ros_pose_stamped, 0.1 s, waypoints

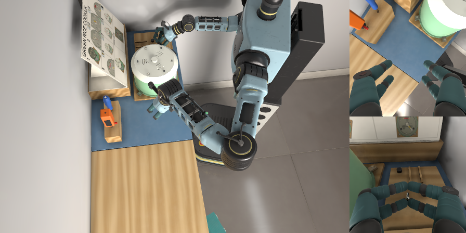R 530 -204 842, 81 24 -54, 28 -96 0, 0, tips 19 -6 108, 19 7 109, -19 8 110, -19 -8 110. L 377 291 1009, 21 -15 -97, -57 -82 0, 62, tips 19 39 131, 19 -39 131, -19 -39 131, -19 39 131. Base. Camera 242 768 1971, 7 -42 -90, -98 -19 2
right_pose: {position: {x: 0.5296, y: -0.2039, z: 0.8420}, orientation: {x: -0.869, y: -0.126, z: -0.474, w: 0.068}}
right_gripper: {position: 0.0000}
right_thumb: {thumb_x: 0.0186, thumb_y: -0.0063, thumb_z: 0.1085}
right_index: {index_x: 0.0186, index_y: 0.0068, index_z: 0.1086}
right_middle: {middle_x: -0.0186, middle_y: 0.0076, middle_z: 0.1095}
right_ring: {ring_x: -0.0186, ring_y: -0.0077, ring_z: 0.1096}
left_pose: {position: {x: 0.3770, y: 0.2913, z: 1.0094}, orientation: {x: 0.946, y: -0.297, z: 0.123, w: 0.040}}
left_gripper: {position: 0.0618}
left_thumb: {thumb_x: 0.0186, thumb_y: 0.0393, thumb_z: 0.1309}
left_index: {index_x: 0.0186, index_y: -0.0387, index_z: 0.1312}
left_middle: {middle_x: -0.0186, middle_y: -0.0387, middle_z: 0.1309}
left_ring: {ring_x: -0.0186, ring_y: 0.0386, ring_z: 0.1309}
base: {forward: 0.0000, left: 0.0000, turn_left: 0.000}

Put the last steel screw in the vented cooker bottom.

right_pose: {position: {x: 0.5132, y: -0.2190, z: 0.8399}, orientation: {x: -0.938, y: -0.140, z: -0.314, w: 0.045}}
right_gripper: {position: 0.0005}
right_thumb: {thumb_x: 0.0186, thumb_y: -0.0045, thumb_z: 0.1073}
right_index: {index_x: 0.0186, index_y: 0.0046, index_z: 0.1069}
right_middle: {middle_x: -0.0186, middle_y: 0.0042, middle_z: 0.1071}
right_ring: {ring_x: -0.0186, ring_y: -0.0043, ring_z: 0.1072}
left_pose: {position: {x: 0.3778, y: 0.2910, z: 1.0092}, orientation: {x: 0.947, y: -0.296, z: 0.120, w: 0.040}}
left_thumb: {thumb_x: 0.0186, thumb_y: 0.0394, thumb_z: 0.1309}
left_index: {index_x: 0.0186, index_y: -0.0390, index_z: 0.1312}
left_middle: {middle_x: -0.0186, middle_y: -0.0393, middle_z: 0.1310}
left_ring: {ring_x: -0.0186, ring_y: 0.0394, ring_z: 0.1309}
base: {forward: -0.0002, left: -0.0001, turn_left: 0.000}
